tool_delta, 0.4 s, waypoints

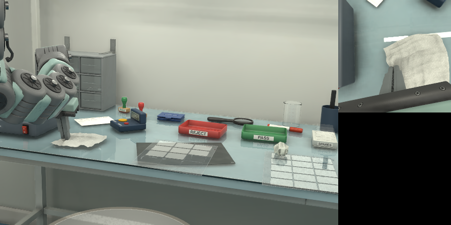R -338 439 1455, 5 94 34, 99 0 -16, 2. Base. Camera 455, 1 23 97, 100 -4 0

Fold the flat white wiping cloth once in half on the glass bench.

R500500499502500501498 B500500500
